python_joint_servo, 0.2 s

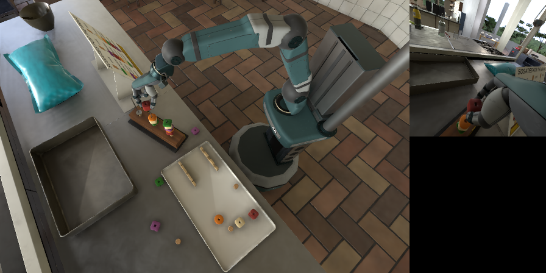R joints 3 19 79 40 31, 702 0 194, 16 30 -94, 89 -45 1, 16, tips 14 24 124, 15 65 125, 7 45 63. Torso joints 504. Camera 583 477 810, -9 -43 -90, -97 23 -1
arm.servo_j([0.048, 0.330, 1.383, 0.702, 0.539])
arm.gripper.move(0.016)
arm.move_thumb(0.014, 0.024, 0.124)
arm.move_index(0.015, 0.065, 0.125)
arm.move_middle(0.007, 0.045, 0.063)
torso.move(0.504)

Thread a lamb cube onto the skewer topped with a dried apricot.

arm.servo_j([0.048, 0.333, 1.408, 0.674, 0.540])
arm.gripper.move(0.001)
arm.move_thumb(0.015, 0.036, 0.122)
arm.move_index(0.016, 0.054, 0.122)
arm.move_middle(0.007, 0.045, 0.062)
